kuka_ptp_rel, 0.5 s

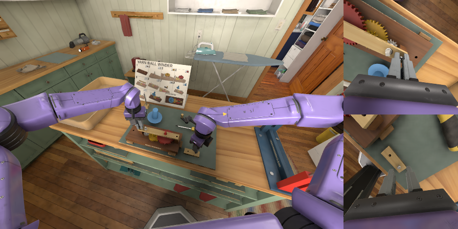R joints 132 45 46 128 85 77 6, 390 -164 79, 0 -1 -100, 64 -77 1, 28. L joints 116 29 59 91 89 87 -158, 536 121 104, 0 -2 -100, 9 100 -2, 9. Torso joints 735. Base. Head -6 46. Camera 130 -8 593, 69 -7 -72, -11 -99 0

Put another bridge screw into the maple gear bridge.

R: PTP_REL {A1 -0.65, A2 -0.30, A3 -0.19, A4 0.08, A5 -0.49, A6 -0.68, A7 0.76}
L: PTP_REL {A1 -0.02, A2 0.03, A3 -0.01, A4 -0.04, A5 0.01, A6 -0.01, A7 -0.06}
L: GRIP(0.0)
